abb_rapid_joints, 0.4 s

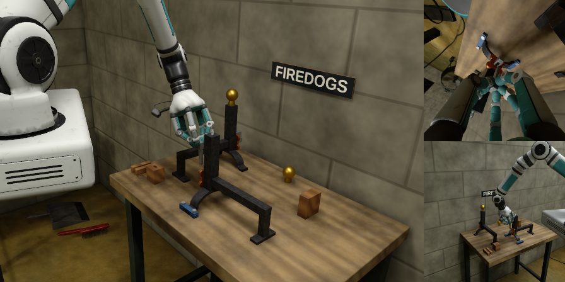R joints -48 46 98 -31 56 69, 471 292 172, 16 -46 -87, 99 6 15, 9, tips 0 -11 146, 15 -5 142, 6 10 146, -5 14 143, -12 -7 143. Torso joints 791. Base. Camera 141 -630 582, 35 86 -38, 93 -36 3
MoveAbsJ [-47.6,45.7,98.2,-31.3,55.6,68.7], vmax, fine, tool0;
g_MoveTo 8.6;
Set_thumb [0.0,-10.7,145.5];
Set_index [15.0,-4.7,142.0];
Set_middle [6.0,9.7,146.1];
Set_ring [-5.3,13.7,143.2];
Set_little [-11.6,-7.4,143.2];
Set_torso [790.9];
Set_base [0.0,0.0,0.0];

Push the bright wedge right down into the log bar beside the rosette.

MoveAbsJ [-46.9,45.8,98.9,-32.1,54.9,68.8], vmax, fine, tool0;
g_MoveTo 22.5;
Set_thumb [2.0,14.3,125.5];
Set_index [-0.5,0.3,133.0];
Set_middle [-9.0,-24.3,112.1];
Set_ring [-6.4,-16.3,125.2];
Set_little [4.4,17.6,125.2];
Set_base [0.0,-0.1,0.0];
